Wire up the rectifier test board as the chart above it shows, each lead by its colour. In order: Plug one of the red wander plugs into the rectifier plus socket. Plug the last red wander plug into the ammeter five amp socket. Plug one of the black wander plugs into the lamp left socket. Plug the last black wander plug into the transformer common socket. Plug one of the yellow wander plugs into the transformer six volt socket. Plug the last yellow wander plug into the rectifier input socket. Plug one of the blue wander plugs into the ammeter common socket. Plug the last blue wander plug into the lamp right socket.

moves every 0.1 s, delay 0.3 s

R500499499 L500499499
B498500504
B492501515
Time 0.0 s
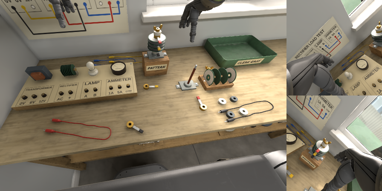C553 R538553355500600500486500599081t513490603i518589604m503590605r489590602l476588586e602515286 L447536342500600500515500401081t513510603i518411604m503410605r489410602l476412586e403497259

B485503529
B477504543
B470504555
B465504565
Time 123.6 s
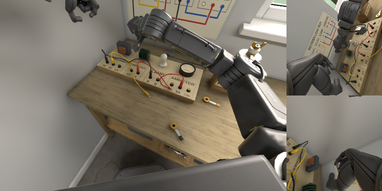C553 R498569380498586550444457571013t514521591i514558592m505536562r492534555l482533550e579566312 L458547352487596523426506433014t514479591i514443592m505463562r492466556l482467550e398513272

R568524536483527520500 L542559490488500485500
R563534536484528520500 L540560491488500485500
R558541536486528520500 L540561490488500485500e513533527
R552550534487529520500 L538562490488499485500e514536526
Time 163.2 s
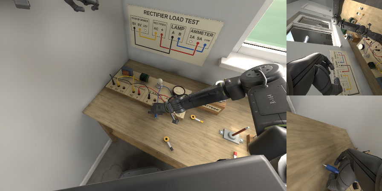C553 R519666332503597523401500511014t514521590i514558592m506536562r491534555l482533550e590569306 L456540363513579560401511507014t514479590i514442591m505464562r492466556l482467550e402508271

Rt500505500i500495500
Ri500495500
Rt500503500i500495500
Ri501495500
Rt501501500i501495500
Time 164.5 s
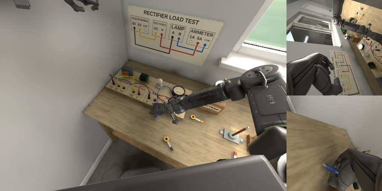C553 R519666332503597523401500511002t515528590i517547592m506536561r492534554l482533549e590569306 L456540363513579560401511507014t514479590i514442591m505464562r492466556l482467550e402508271

R500491499r500500498l500500498
R500485499m500500497r500500498l500500498
R500480499
R500474499m500500498r500500498l500500498
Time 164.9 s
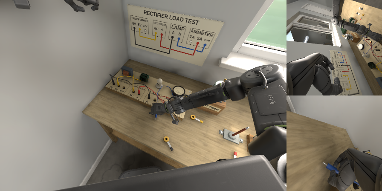C553 R519666332503597523401500511001t515528590i516547592m506536557r492534552l483533547e590568306 L456540363513579560401511507014t514479590i514442591m505464562r492466556l482467550e402508271

R500473499
R500479499
Rm500501499r500501499l500501499
hold
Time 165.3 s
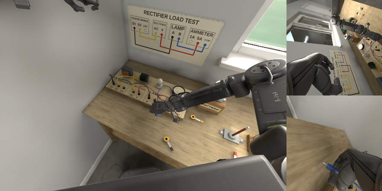C553 R519659332502597523401500511001t515528590i516547592m506536554r492534549l482533545e591561307 L456540363513579560401511507014t514479590i514442591m505464562r492466556l482467550e402508271

hold
hold
Rm500501499r500501499l500501499
hold
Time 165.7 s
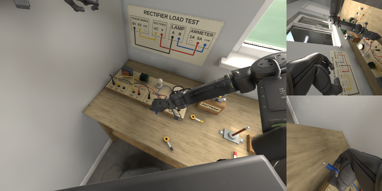C553 R519655332503597523401500511002t515528590i516547592m506537553r492534548l482534543e591559307 L456540363513579560401511507014t514479590i514442591m505464562r492466556l482467550e402508271

R499496499504500499500
R497489501513500498500t502520487r499501499
R494483505522499497500
R494480510528499497500
R494481516531500497500
R495484520532500497500
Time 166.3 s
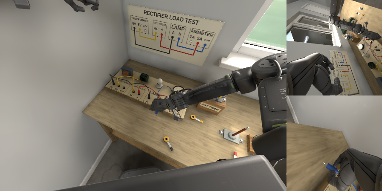C553 R519653332504595530401501511002t515528590i516547592m506538552r491536547l482535543e594561305 L456540363513579560401511507014t514479590i514442591m505464562r492466556l482467550e402508271

R496489523532500497500
R498494524532500497500
R500499525532500497500i505480485
R501503525532500497500
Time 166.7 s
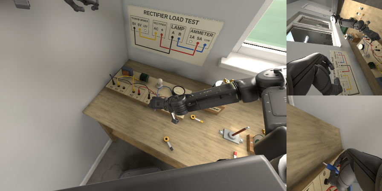C553 R517647339507579560401501510002t515529590i515547592m506538552r491536547l481535542e597569301 L456540363513579560401511507014t514479590i514442591m505464562r492466556l482467550e402508271

R503507526531500496500e489528496
R505510527528500497500
R505511523523499497500
R504509514t503521487i505479485
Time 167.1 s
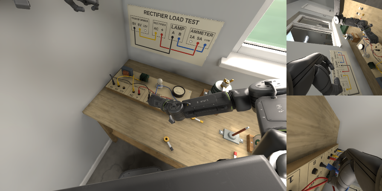C553 R517646349510553584401501511002t515529590i515547592m506538552r491536547l481535542e596579298 L456540363513579560401511507014t514479590i514442591m505464562r492466556l482467550e402508271

R502505506
hold
R500499500501500500500t503522486i505478484
R500499499
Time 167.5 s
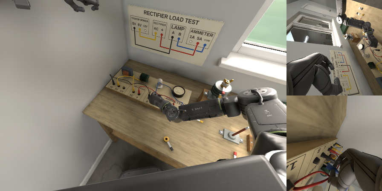C553 R519648356511531594401502511002t515529590i515547592m506538552r491536547l481535542e593585298 L456540363513579560401511507014t514479590i514442591m505464562r492466556l482467550e402508271

hold
hold
hold
hold
hold
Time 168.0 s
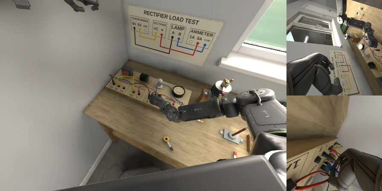C553 R519649356511530595401502511002t515528591i515547593m506538552r491536547l481535542e592585298 L456540363513579560401511507014t514479590i514442591m505464562r492466556l482467550e402508271

R500500499
R500503498
R499505498501500499500
R500506498
R500506499
R500507499500500500500
R500507499
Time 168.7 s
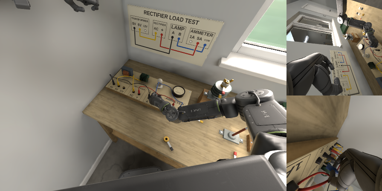C553 R518650356511529595401502511002t515528591i515547593m506538552r491536547l481535542e592586298 L456540363513579560401511507014t514479590i514442591m505464562r492466556l482467550e402508271

hold
R500499499
Rt504523485i505478482
hold
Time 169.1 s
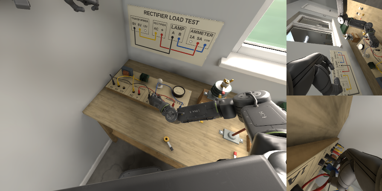C553 R518652356511529595401502511002t514528591i515547593m506538552r491536547l481535542e591587298 L456540363513579560401511507014t514479590i514442591m505464562r492466556l482467550e402508271

hold
hold
hold
R501499499
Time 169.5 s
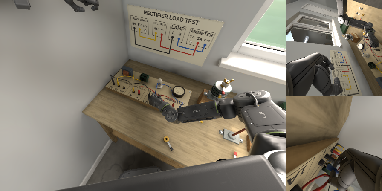C553 R518651356511530595401502511002t514528591i516547593m506538552r491536547l481535542e591587297 L456540363513579560401511507014t514479590i514442591m505464562r492466556l482467550e402508271

hold
hold
hold
hold
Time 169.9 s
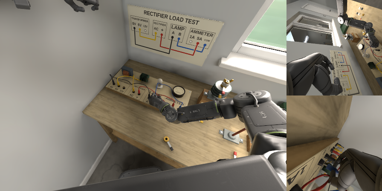C553 R518651356511529595401502511002t514528591i516547593m506538552r491536547l481535542e591587298 L456540363513579560401511507014t514479590i514442591m505464562r492466556l482467550e402508271

R501502499
R502505499t505525482i506476479
R502507499500500503500t505526481i506475478
R502509499500500505500
R502509500501500508500
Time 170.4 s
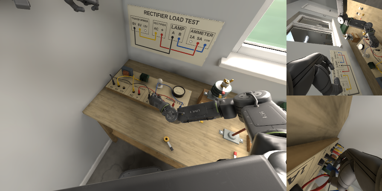C553 R519652356511529595401502511002t514528591i515547593m506538552r491536547l481535542e591587297 L456540363513579560401511507014t514479590i514442591m505464562r492466556l482467550e402508271

R503511499501500508500
R502512499
R502513499
hold
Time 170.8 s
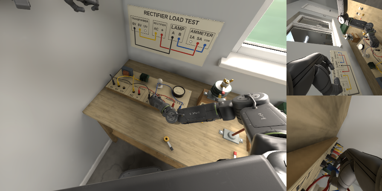C553 R519654357509529595401495511001t512529590i515547593m506538552r491536547l481535542e591590297 L456540363513579560401511507014t514479590i514442591m505464562r492466556l482467550e402508272

hold
hold
hold
R501502499500500500500t508523485i506477480m500499501r500500501l500500501
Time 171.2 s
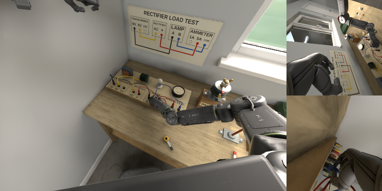C553 R519655357508529595401492511001t510530590i515548593m506538552r491536547l481535542e590591297 L456540364513579560401511507014t514479590i514442591m505464562r492466556l482467550e402508273

R501498499t506512494i503488490m500499504r500499503
R501497499t504498500i500504497m500499506r501498507l501498504
Rt503492501i499510499m500498507r500499504l501498506
Rt503490501i499511499m500499506
Rt502491501i499508500r500500502
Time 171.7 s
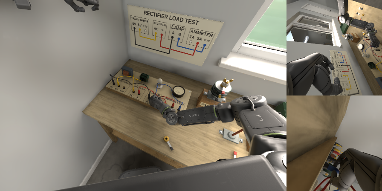C553 R519655356508529595401492511001t512529590i515549592m506537556r491535550l481534544e591591296 L456540363513579560401511507014t514479590i514442591m505464562r492466556l482467550e402508272

Rt501497500i500502500m500501502
R500499497l500500501
R499497493t499501500r500500502
R499493485
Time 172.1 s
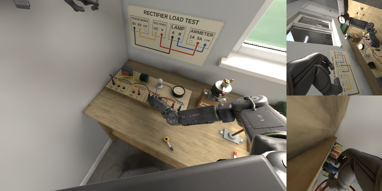C553 R519654356508529595401492511015t515520591i514559591m506536562r492534554l482533549e591591295 L456540363513579560401511507014t514479590i514442591m505464562r492466556l482467550e402508271

R501485468497496500500e517489494
R505477452494493499500e529480489
R511471442491489499500e539471483
R518468438490487499500e544466476
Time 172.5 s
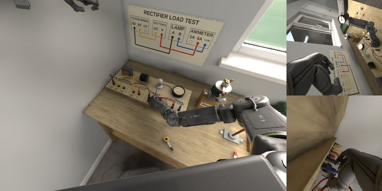C553 R519653351507530595401492510014t514521591i514558591m506537562r492534555l482533550e593590294 L456540363513579560401511507014t514479590i514442591m505464562r492466556l482467550e402508271

R524467440489486499500
R529466442488486499500
R534464446488486499500
R535464450488486500500
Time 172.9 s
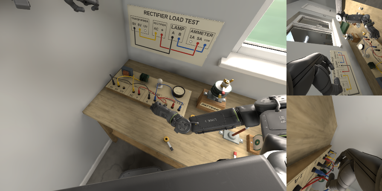C553 R523643332496540592400494498014t514521591i514558591m506537562r492534555l482533550e607579287 L456540363513579560401511507014t514479590i514442591m505464562r492466556l482467550e402508271

R531465459490488500500
R525469470492490499500
R515479482
hold
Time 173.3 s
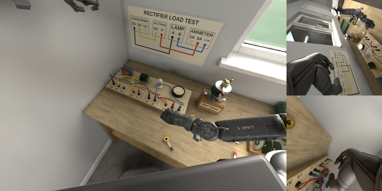C553 R534632316483552584402493484014t514521591i514558591m506537562r492534555l482533550e622565269 L456540363513579560401511507014t514479590i514442591m505464562r492466556l482467550e401508271

R502496497
hold
hold
hold
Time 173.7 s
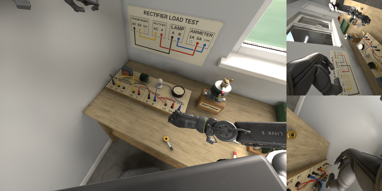C553 R537627311479555580402494479014t514521591i514558591m506537562r492534555l482533550e625559260 L455540363513579560401511507014t514479590i514442591m505464562r492466556l482467550e402508272

hold
hold
hold
R499499499
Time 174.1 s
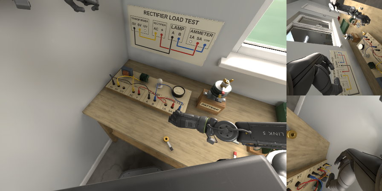C553 R537627311479555580403494479014t514521591i514558591m506537562r492534555l482533550e625559260 L455540363513579560401511507014t514479590i514442591m505464562r492466556l482467550e402508271

hold
hold
hold
hold
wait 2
